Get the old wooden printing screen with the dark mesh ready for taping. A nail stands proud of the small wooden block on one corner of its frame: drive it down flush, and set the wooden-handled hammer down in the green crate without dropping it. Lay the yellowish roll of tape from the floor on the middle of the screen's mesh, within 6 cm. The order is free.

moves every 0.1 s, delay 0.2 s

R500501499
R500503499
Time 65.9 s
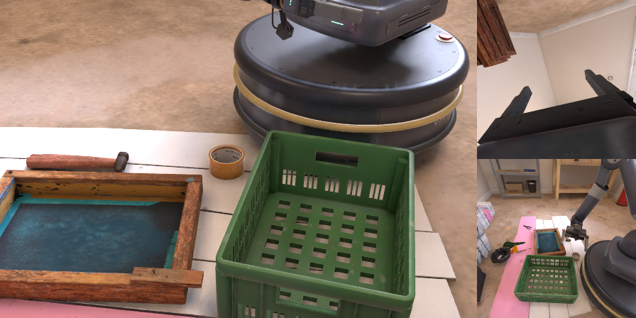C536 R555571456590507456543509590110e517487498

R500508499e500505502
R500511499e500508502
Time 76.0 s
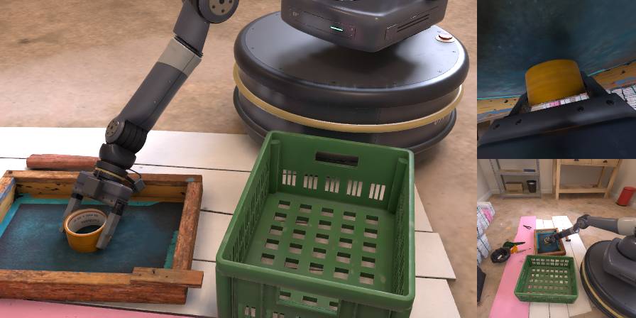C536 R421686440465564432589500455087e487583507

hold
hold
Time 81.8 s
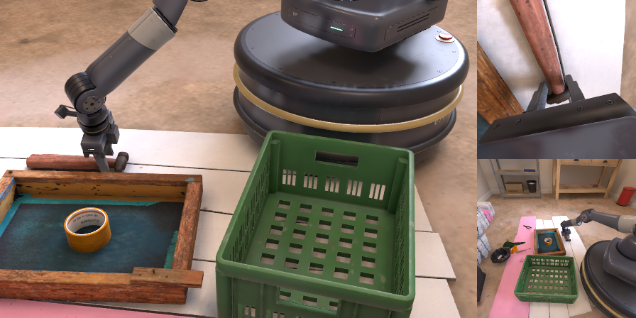C536 R421687508500596528505472596040e480578517

R500503501501500500460
hold
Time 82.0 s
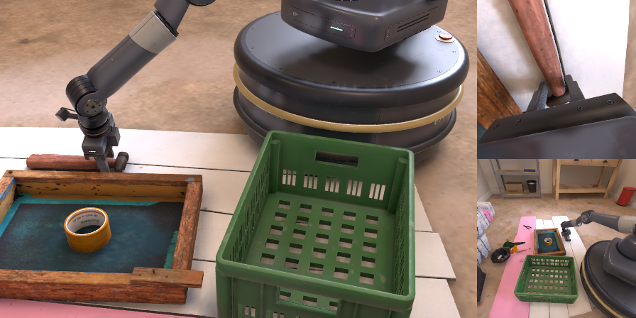C536 R421688508500596527505473596040e480577517

R500503501
hold
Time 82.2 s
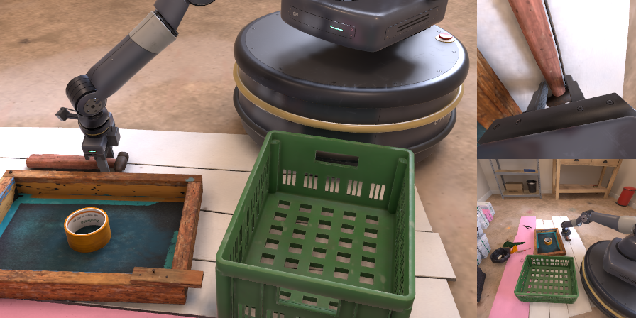C536 R421688508500596527505473596034e480578517

hold
hold
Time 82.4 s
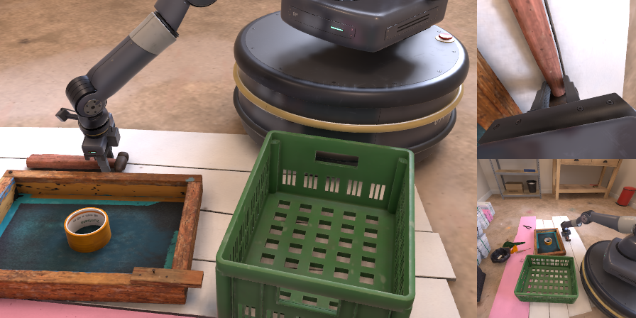C536 R421688508500596528505472596029e480578517

hold
hold
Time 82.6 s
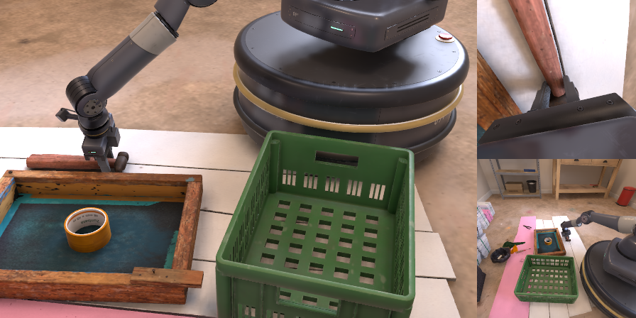C536 R421688508500596528505472596029e480578517

R499490500
R497478497499500502500
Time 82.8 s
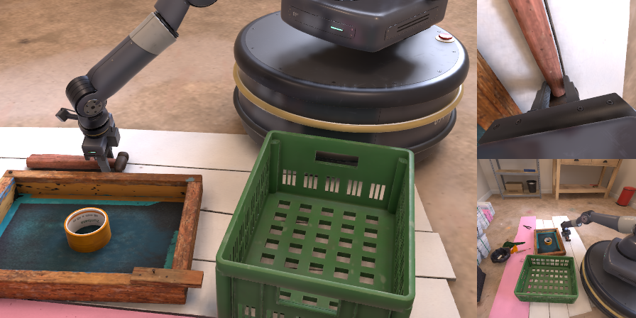C536 R421688508500596528505472596029e480578517

R490468482495501508500
R486465467492502513500
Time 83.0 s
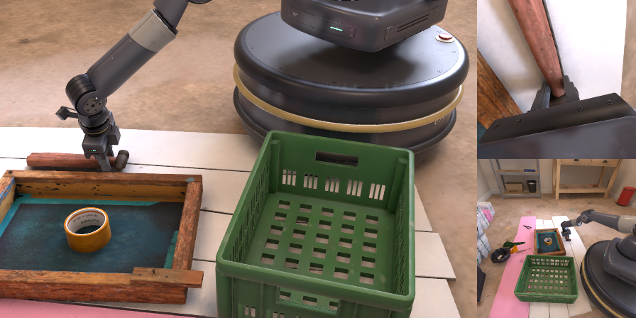C536 R420684508499596527506473596029e479572516

R483466455488502517500
R484469449485501518500
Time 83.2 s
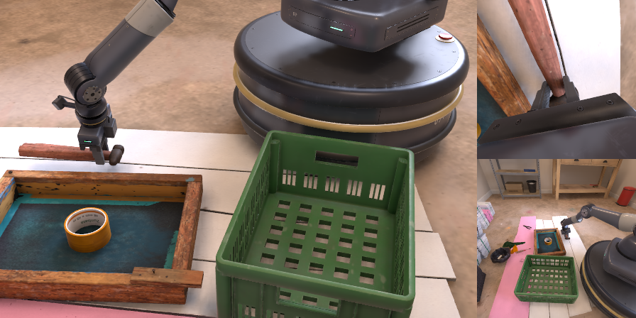C536 R417677501490597522509479597029e478561513

R488470447483501517500
R492469447482501516500
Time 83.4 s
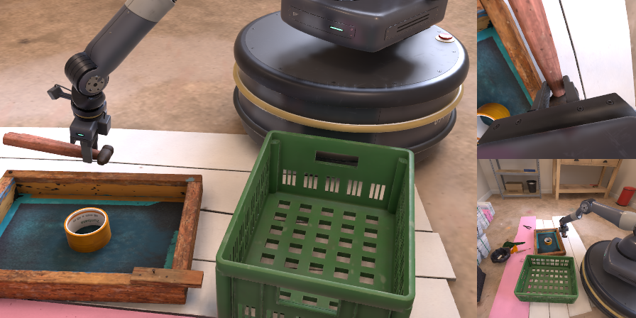C536 R414670491477597511512491599029e479553510

R496472445480501515500
R500477443479501513500
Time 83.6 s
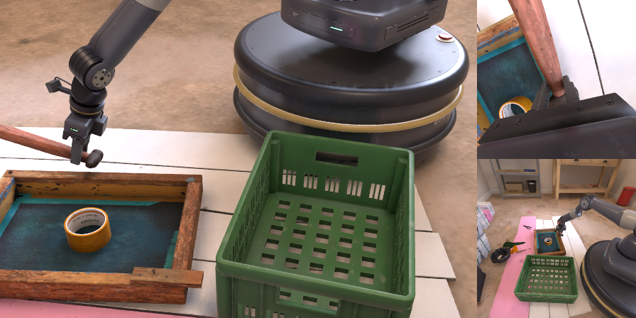C536 R412663479465594499514506599029e481546506

R505486441477500512500
R509495440475499511500
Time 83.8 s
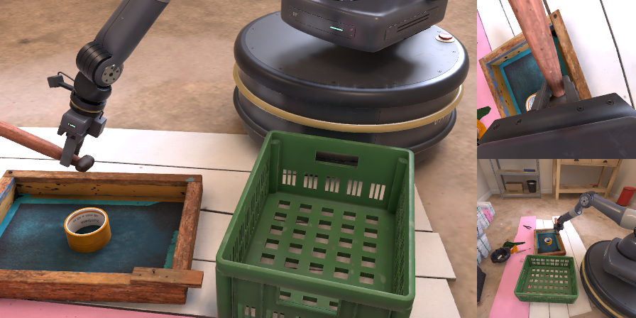C536 R411658467455588485513523596029e483542503

R513500439474498509500
R518501441474497507500
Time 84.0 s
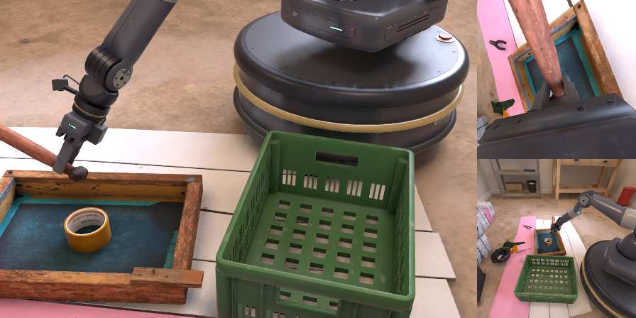C536 R413656454448580469510541591029e485543500

R525499443472497504500
R529497447472496502500
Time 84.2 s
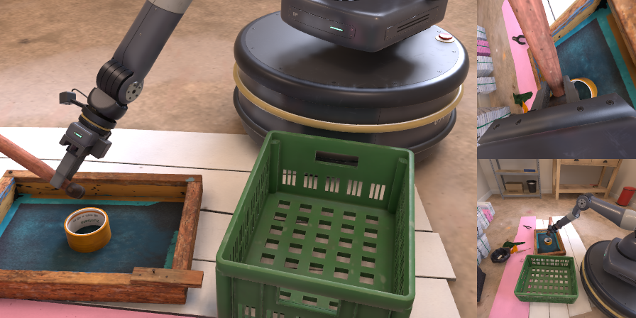C536 R416656441445569454505558581029e487547496

R533494450473494501500
R537492454473493500500
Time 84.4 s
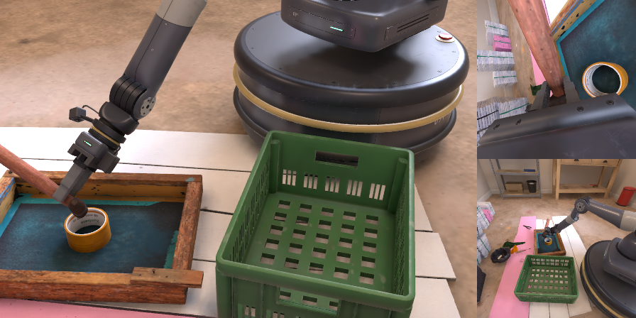C536 R422655429445557439502574567029e490551493

R541490460472493498500
R543490466473492496500
